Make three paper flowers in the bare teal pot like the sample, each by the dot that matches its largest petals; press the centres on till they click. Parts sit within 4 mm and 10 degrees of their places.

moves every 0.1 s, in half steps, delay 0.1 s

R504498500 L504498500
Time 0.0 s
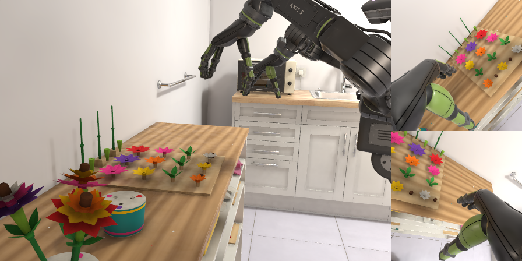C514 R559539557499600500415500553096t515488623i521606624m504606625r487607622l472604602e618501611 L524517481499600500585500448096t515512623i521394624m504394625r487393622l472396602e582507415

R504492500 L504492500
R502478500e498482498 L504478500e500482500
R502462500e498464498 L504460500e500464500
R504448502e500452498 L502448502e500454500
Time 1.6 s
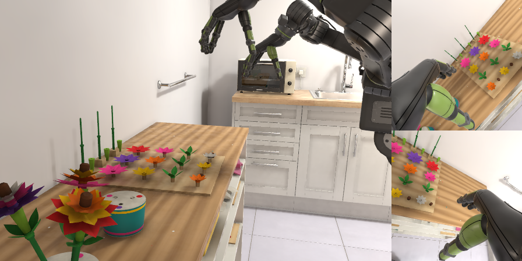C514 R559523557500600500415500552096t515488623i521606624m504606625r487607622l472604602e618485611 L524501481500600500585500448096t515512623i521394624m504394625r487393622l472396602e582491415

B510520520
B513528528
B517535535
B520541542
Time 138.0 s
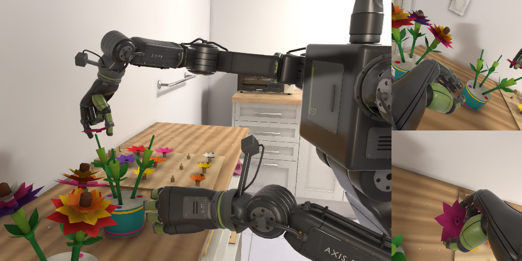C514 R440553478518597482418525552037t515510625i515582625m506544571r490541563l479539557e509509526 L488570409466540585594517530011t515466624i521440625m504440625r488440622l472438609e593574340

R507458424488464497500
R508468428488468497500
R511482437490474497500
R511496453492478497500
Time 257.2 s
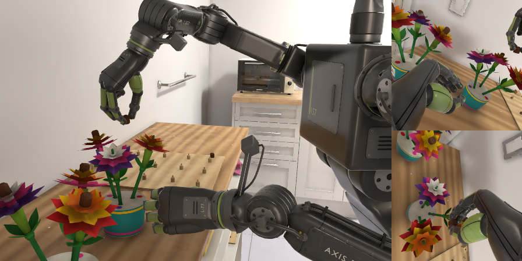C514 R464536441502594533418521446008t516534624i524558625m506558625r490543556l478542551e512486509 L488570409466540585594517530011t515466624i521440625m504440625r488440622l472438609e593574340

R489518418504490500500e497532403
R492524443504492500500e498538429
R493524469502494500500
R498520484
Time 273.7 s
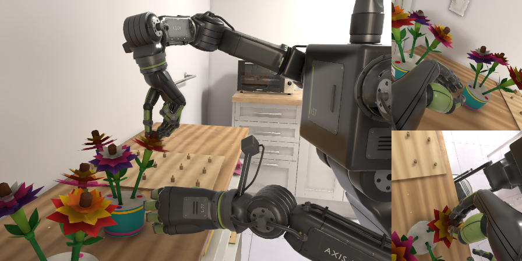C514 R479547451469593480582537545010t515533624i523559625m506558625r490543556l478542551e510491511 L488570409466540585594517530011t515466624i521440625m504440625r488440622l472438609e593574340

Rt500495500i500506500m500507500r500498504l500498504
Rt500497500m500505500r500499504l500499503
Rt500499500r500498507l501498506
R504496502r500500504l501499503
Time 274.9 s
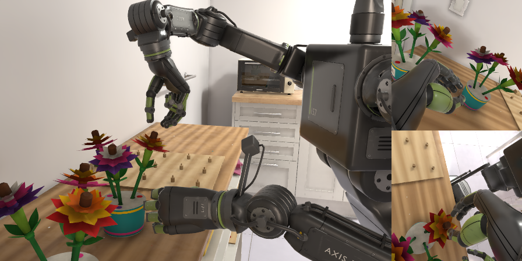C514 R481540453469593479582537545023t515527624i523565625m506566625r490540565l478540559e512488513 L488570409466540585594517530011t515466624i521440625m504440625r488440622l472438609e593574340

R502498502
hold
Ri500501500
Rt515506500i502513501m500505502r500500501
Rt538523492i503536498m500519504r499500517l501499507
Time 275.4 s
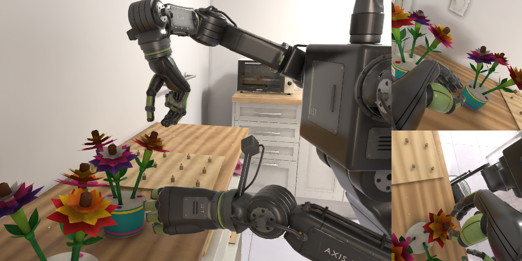C514 R481539452469593479582537545023t515528624i523566625m506566625r490540566l478540559e512488513 L488570409466540585594517530011t515466624i521440625m504440625r488440622l472438609e593574340

Rt549542477i503560485m500552500r496527548l497508531
Rt535554462i501557475m498576479r493579545l487542544
Rt502556456i500537477m498562474r494597514l479576522
Rt493535470i500517486m498532478r496574483l483570497
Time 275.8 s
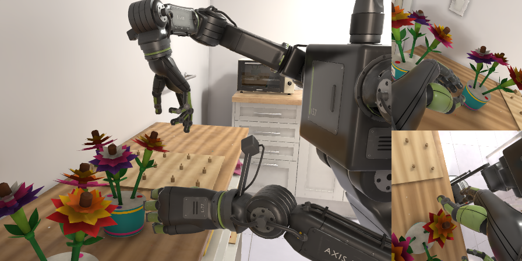C514 R481540452469593480582537545041t570576596i526631608m505634619r485592621l469562602e512488513 L488570409466540585594517530011t515466624i521440625m504440625r488440622l472438609e593574340

Rt490517486i500505496m499505495r500523488l493534488
Rt495502500i496490509m500493506r500503497l499509493
Rt496488509i491461525m499453521r501475514l500497502
Rt490472513i491429526m500411503r503433510l507461512
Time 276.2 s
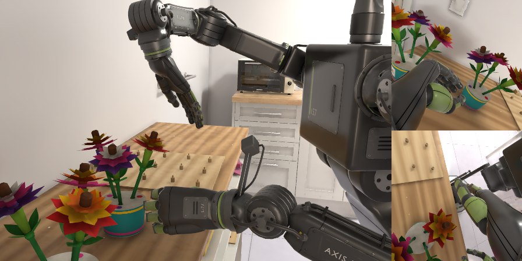C514 R481540452469593479582537545023t558601576i524634607m504644611r483636606l458616592e512488513 L488570409466540585594517530011t515466624i521440625m504440625r488440622l472438609e593574340

Rt479460508i496421512m502409464r506410476l517428494
Rt469458496i499448500m503445454r506433452l517434467
Rt476469493i500479497m502484470r503473455l505464460
Rt485482495i500493498m500497491r501496479l505492473
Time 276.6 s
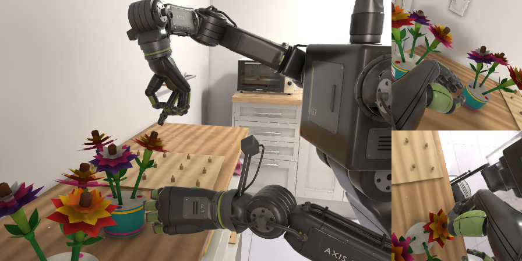C514 R481540452469593480582537545000t532556585i517550625m506544583r489541579l473540577e512488513 L488570409466540585594517530011t515466624i521440625m504440625r488440622l472438609e593574340

Rt492494497i500499500m500499494r500500493l503500490
R502496504498502500500t497499499m500500495r500500497l501500496
R500494504497510494500t499499499
R498494502493518487500
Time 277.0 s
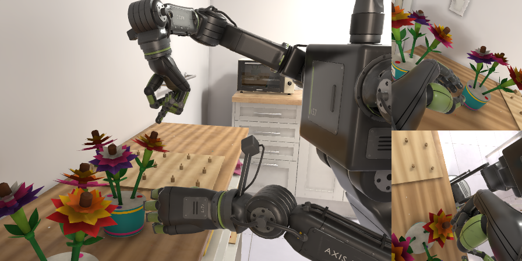C514 R481539453470593479583537543000t522545580i517548625m506543575r490540566l477538560e512488513 L488570409466540585594517530011t515466624i521440625m504440625r488440622l472438609e593574340

R498498502492524483500
R498500502492528481500
R498498502490528481500
R498498502490528481500
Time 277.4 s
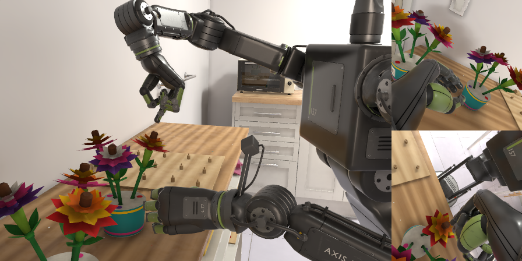C514 R480539452478595479593527525000t521544580i517547624m506543575r490540566l477538560e511491513 L488570409466540585594517530011t515466624i521440625m504440625r488440622l472438609e593574340

R500500504490530481500
R500500504490530479500
R500500504490528479500
R498500504490528481500
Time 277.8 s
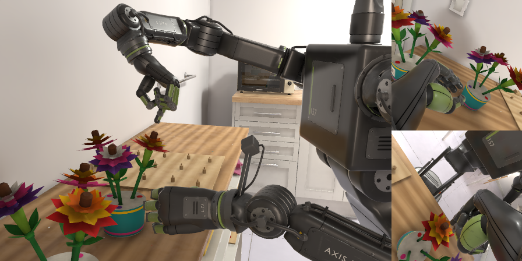C514 R480539453488596475599513502000t521544580i517547624m506543575r490540566l477538560e509495515 L488570409466540585594517530011t515466624i521440625m504440625r488440622l472438609e593574340

R498500502490528481500
R500500502490528481500
R502502504490530481500
R500502504490530481500
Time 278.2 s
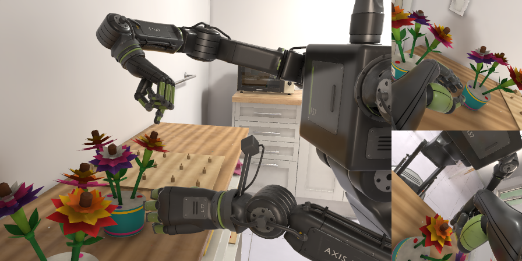C514 R480540452497595470598497481000t521544580i517547624m506543575r490540566l477538560e509499518 L488570409466540585594517530011t515466624i521440625m504440625r488440622l472438609e593574340

R500500504492528481500
R502500502492526481500
R502500502492520485500
R502500502493514489500
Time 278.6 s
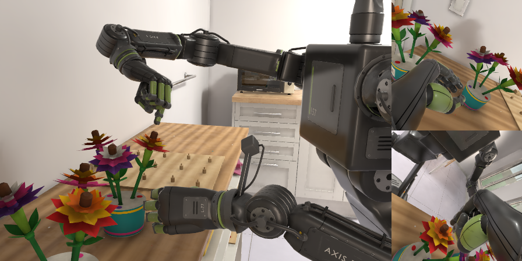C514 R479540452504593464591482462000t521544580i517547624m506543575r490540566l477538560e509503523 L488570409466540585594517530011t515466624i521440625m504440625r488440622l472438609e593574340

R502498502496508496500
hold
hold
R502498502500500500500
R502500502
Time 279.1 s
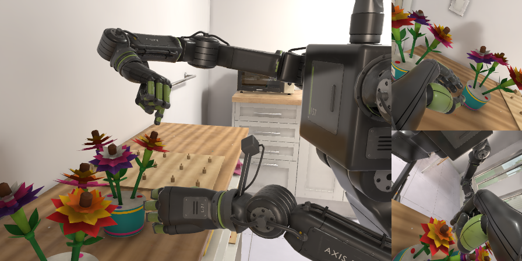C514 R479540452505592462588478458000t521544580i517547624m506543575r490540566l477538560e509505525 L488570409466540585594517530011t515466624i521440625m504440625r488440622l472438609e593574340

R500508500
R496514498
R496514500
R498508500
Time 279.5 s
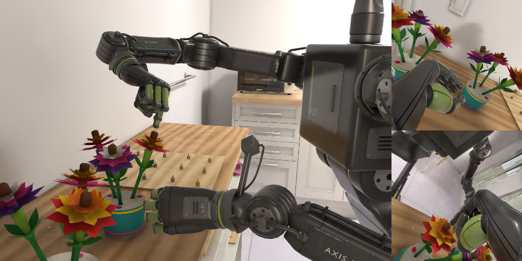C514 R478543452505592462588478458000t521544580i517547624m506543575r490540566l477538560e509506525 L488570409466540585594517530011t515466624i521440625m504440625r488440622l472438609e593574340

R498506500
R496504500
R494506501
R494506501
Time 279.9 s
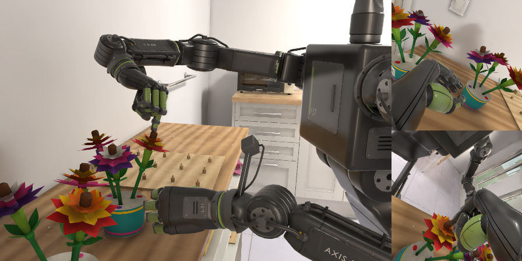C514 R477544452505592462588478458000t521544580i517547624m506543575r490540566l477538560e509507523 L488570409466540585594517530011t515466624i521440625m504440625r488440622l472438609e593574340

R494510501
R494514501
R496516500
R496518500
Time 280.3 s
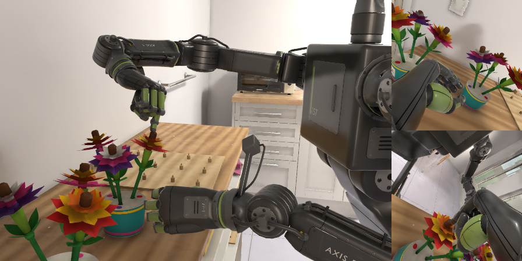C514 R477544452505592462588478458000t521544580i517550625m506543575r490540566l477538560e508507522 L488570409466540585594517530011t515466624i521440625m504440625r488440622l472438609e593574340

R496516500502502502500
Ri501496499
hold
Ri501495498
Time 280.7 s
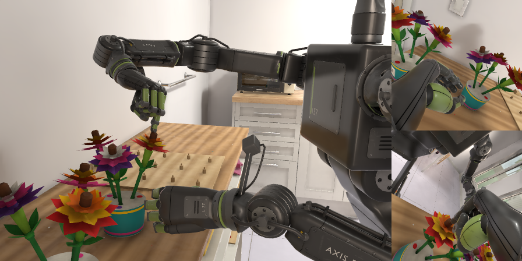C514 R477544452505592462588478458000t521544580i517552626m506543575r490540566l477538560e508507522 L488570409466540585594517530011t515466624i521440625m504440625r488440622l472438609e593574340

R496514502i501493498
R502500504i501493498
R506484505502502500500i501494498
R505472494504512498500i501493498e505472507
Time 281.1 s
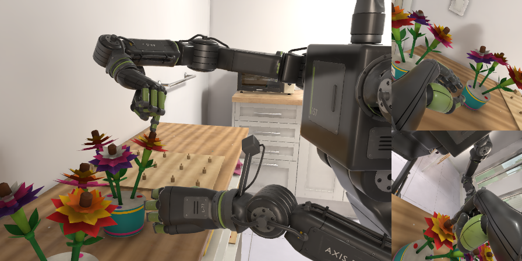C514 R477544452505592462588478458000t521544580i517548625m506543575r490540566l477538560e508507522 L488570409466540585594517530011t515466624i521440625m504440625r488440622l472438609e593574340

R502464482508524497500i500498499e506468503
R497470473509532495500i500501500
R490478467509534493500
R482486462511536493500i500503501
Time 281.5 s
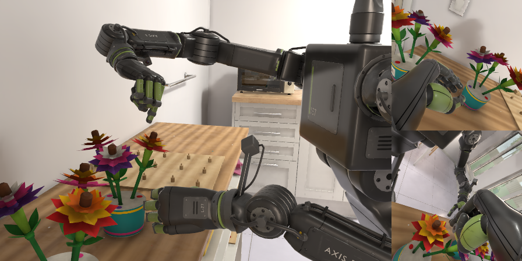C514 R475538447502594467578478441000t521544580i518545623m506543575r490540566l478538560e509502523 L488570409466540585594517530011t515466624i521440625m504440625r488440622l472438609e593574340

R480490462511536495500i499502501
R480492462509536495500
R482492462509536495500
R480494464509536495500
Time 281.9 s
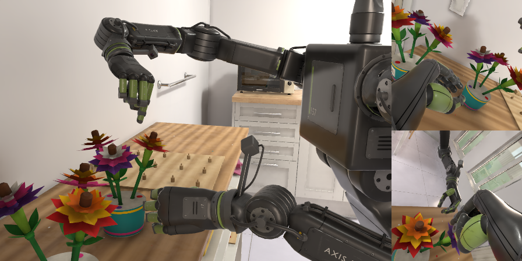C514 R471536439499597474558480421000t521544580i517548625m506543575r490540566l478538560e509499519 L488570409466540585594517530011t515466624i521440625m504440625r488440622l472438609e593574340

R480494464509534495500
R480496464511534493500
R480498464511536493500
R478502463509536495500
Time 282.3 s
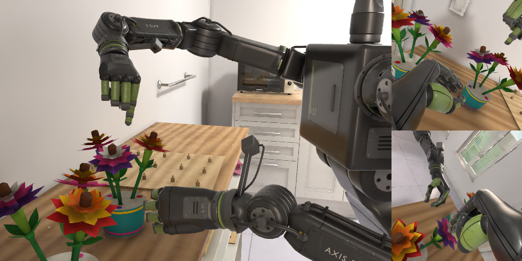C514 R466536431498598482535484408000t521544580i517548624m506543575r490540566l478538560e509495513 L488570409466540585594517530011t515466624i521440625m504440625r488440622l472438609e593574340

R478502463509536495500
R480508467509534495500
R481512472508532497500
R486516482508526497500
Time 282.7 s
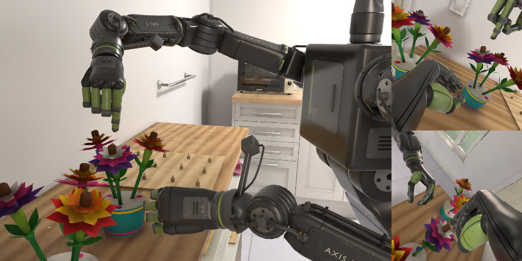C514 R461537423499599489509489401000t521544580i517548624m506543575r490540566l478538560e509493505 L488570409466540585594517530011t515466624i521440625m504440625r488440622l472438609e593574340

R494516495506520497500
hold
R502500504
hold
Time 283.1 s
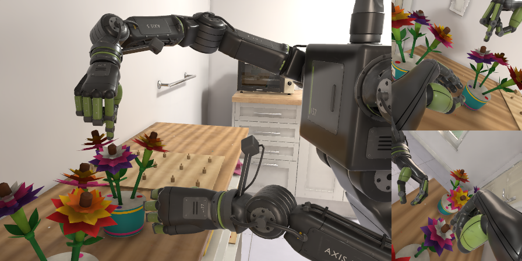C514 R459540421500600493497493400000t521544580i517548624m506543575r490540566l478538560e510492502 L488570409466540585594517530011t515466624i521440625m504440625r488440622l472438609e593574340

hold
R502506504
R501514506
R503514508
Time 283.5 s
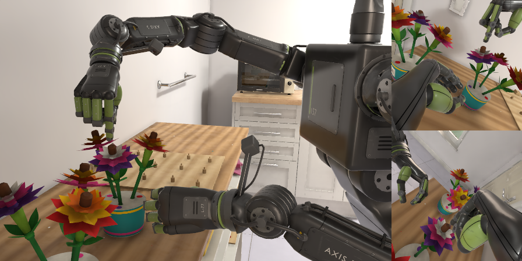C514 R459541422500600493498493400000t521544580i517548624m506543575r490540566l478538560e510492502 L488570409466540585594517530011t515466624i521440625m504440625r488440622l472438609e593574340

R503508506
R503504508
R503504508
R503504510
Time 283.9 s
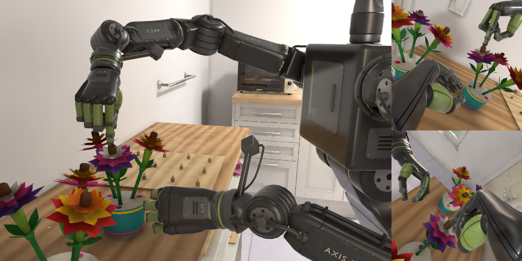C514 R459543423500600493498493400000t521544580i517548624m506543575r490540566l478538560e509493503 L488570409466540585594517530011t515466624i521440625m504440625r488440622l472438609e593574340

R503506512
R503510512
R503514512
R503516512
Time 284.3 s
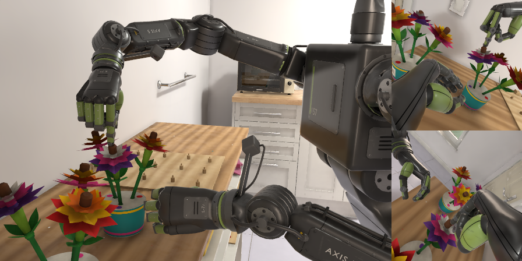C514 R459544424500600492497492400000t521544580i517550625m506543575r490540566l478538560e509493505 L488570409466540585594517530011t515466624i521440625m504440625r488440622l472438609e593574340

R501518510502500500500i501497499
R501518510i501496499
Ri501494498
Ri501494498
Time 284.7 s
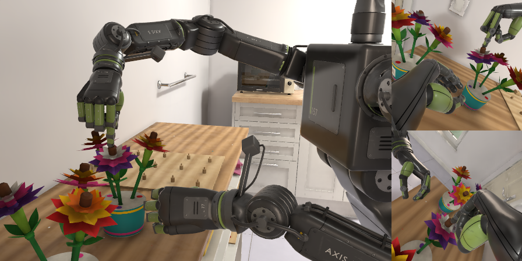C514 R459544424499600492497492400000t521544580i517553626m506543575r490540566l478538560e509493506 L488570409466540585594517530011t515466624i521440625m504440625r488440622l472438609e593574340

Ri501493498
R501514508i501494498
R502500502i501491497
R500482500502502498500
R488468515493508495500
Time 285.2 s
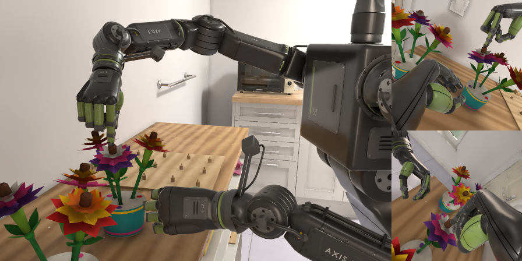C514 R459544424500600492497492400000t521544580i517547624m506543575r490540566l478538560e509493505 L488570409466540585594517530011t515466624i521440625m504440625r488440622l472438609e593574340

R478458536481516490500
R469468557475520487500i500501500
R466480569471520487500
R463490574471522487500
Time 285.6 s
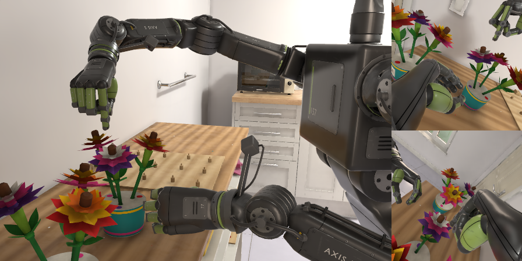C514 R454537430505598481487482403000t521544580i518544623m506543575r490540566l478538560e509494512 L488570409466540585594517530011t515466624i521440625m504440625r488440622l472438609e593574340

R463496574472522485500i499504502
R466500573474522485500
R468506573474522485500i500502501
R472510565475520487500i500502501
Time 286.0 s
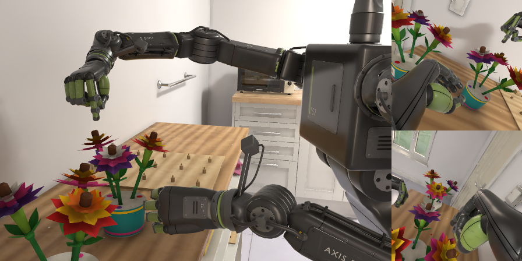C514 R446536445510591460469465412000t521544580i517546624m506543575r490540566l478538560e510502526 L488570409466540585594517530011t515466624i521440625m504440625r488440622l472438609e593574340

R480518556479516490500i500501500
R490520535483512492500
R500520518489510495500
R505512507
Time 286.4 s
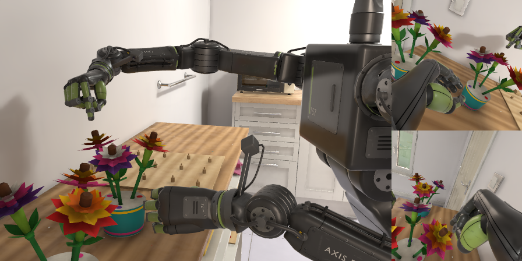C514 R441540456512582445455455423000t521544580i518546624m506543575r490540566l478538560e512510534 L488570409466540585594517530011t515466624i521440625m504440625r488440622l472438609e593574340

hold
Ri500502501
hold
R502498500
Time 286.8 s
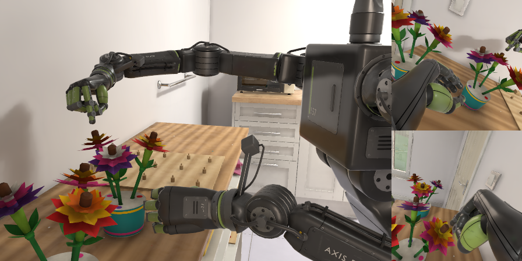C514 R441541457511581443453454425000t521544580i518546624m506543575r490540566l478538560e512511536 L488570409466540585594517530011t515466624i521440625m504440625r488440622l472438609e593574340

Ri499501500
R502498498
R502498498498500500500
hold
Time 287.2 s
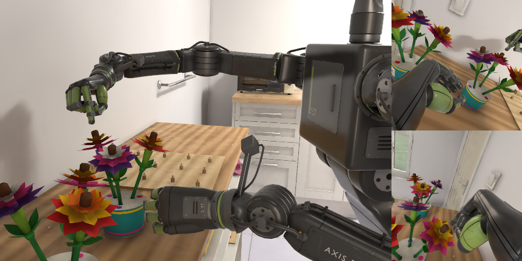C514 R441541457511581443453454425000t521544580i518546624m506543575r490540566l478538560e512511536 L488570409466540585594517530011t515466624i521440625m504440625r488440622l472438609e593574340

hold
hold
R506504501
R508512499502500502500
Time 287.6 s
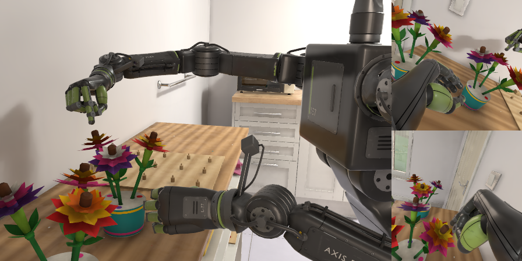C514 R441541456511581442453453425000t521544580i518546624m506543575r490540566l478538560e512512536 L488570409466540585594517530011t515466624i521440625m504440625r488440622l472438609e593574340

R508514499
R506508499
R506506499
R508506499
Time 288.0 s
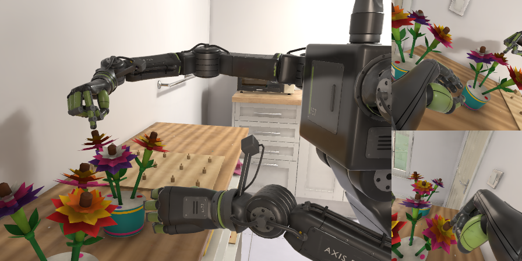C514 R442544456511581443453453425000t521544580i518546624m506543575r490540566l478538560e513513537 L488570409466540585594517530011t515466624i521440625m504440625r488440622l472438609e593574340

R508506499
R510506499
R510510499
R508512499i500502501
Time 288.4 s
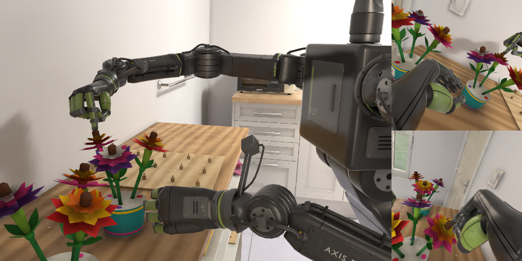C514 R443545456510581442453453425000t521544580i517546624m506543575r490540566l478538560e513513538 L488570409466540585594517530011t515466624i521440625m504440625r488440622l472438609e593574340

R508516499i500503501
R508518497
hold
hold
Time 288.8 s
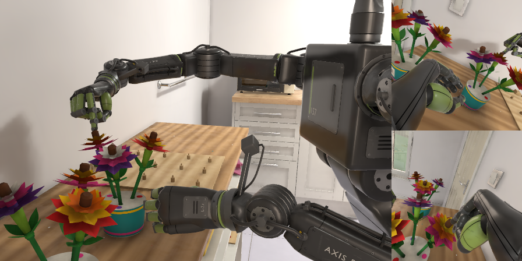C514 R444545456510581442453452426000t521544580i517550625m506543575r490540566l478538560e513513538 L488570409466540585594517530011t515466624i521440625m504440625r488440622l472438609e593574340

R504508498i500499500
R502498500
R498488500i500498499
R496480502i500497499
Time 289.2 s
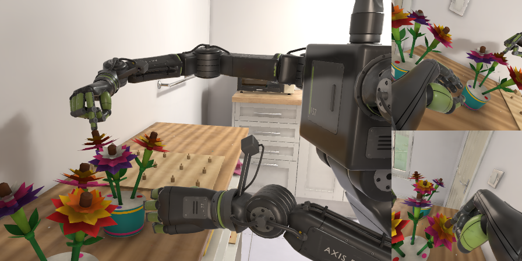C514 R443545456511581443453453425000t521544580i517550625m506543575r490540566l478538560e513513538 L488570409466540585594517530011t515466624i521440625m504440625r488440622l472438609e593574340

R498482504
hold
R504496502
hold
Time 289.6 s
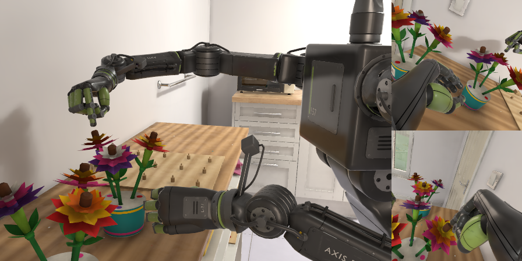C514 R443543456511581443453454425000t521544580i517547624m506543575r490540566l478538560e513512537 L488570409466540585594517530011t515466624i521440625m504440625r488440622l472438609e593574340

Ri500501500
Rt499500508i499509503m500500504
Rt498492529i500528505m499504521
Rt495467543i502544503m499525542l501501499
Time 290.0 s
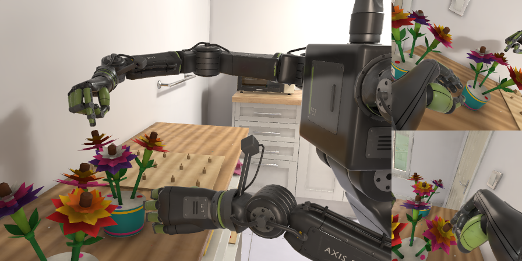C514 R443542456511581443453454425000t521544585i517553626m506543578r490540566l478538560e513512537 L488570409466540585594517530011t515466624i521440625m504440625r488440622l472438609e593574340

Rt495449533i506544498m500549543
Rt497455514i506528496m501557526
Rt499473499i505516496m501535507
Ri502507498m501518500
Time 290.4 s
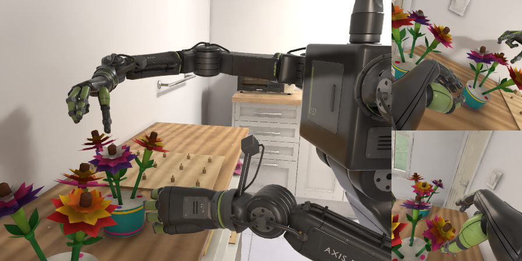C514 R443542456511581443453453425089t516494625i522600626m506596626r490540566l478539559e513512537 L488570409466540585594517530011t515466624i521440625m504440625r488440622l472438609e593574340

hold
hold
hold
R502494498513504491500t500515501i500490501m500490500
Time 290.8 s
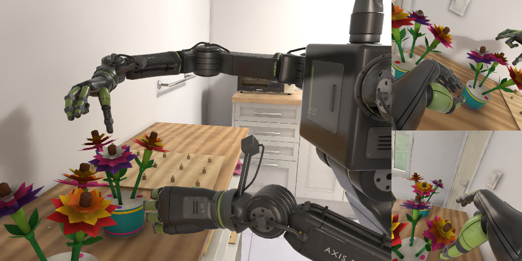C514 R443542456511581443453453425096t515488623i524606624m506606625r490540566l478539559e513512537 L488570409466540585594517530011t515466624i521440625m504440625r488440622l472438609e593574340

R500492498526508485500t500517501i500488501m500488500
R500490496530510481500t499515501i500488500m500488500
R500492496530510481500t499514500i500489500m500488500
R499492494530510481500t500515500i500489500m500488500
